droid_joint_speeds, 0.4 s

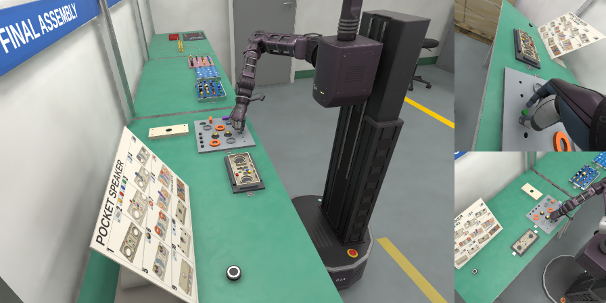R joints 93 59 -124 125 54 -29 27, 402 -122 15, 0 0 -100, 57 82 0, 10, tips 13 23 105, 13 55 105, 6 37 62, -8 33 56, -18 33 49. Torso joints 623. Base. Camera 590 924 624, -10 -82 -56, -99 15 -5

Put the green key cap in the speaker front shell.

[-0.02, -0.01, 0.00, -0.01, -0.02, 0.00, 0.01, 0.99, 0.000, 0.016, -0.002, 0.001, -0.012, 0.000, 0.000, 0.000, 0.000, 0.000, 0.000, 0.000, 0.000, 0.000, 0.000, 0.000, 0.000, 0.000, 0.000]
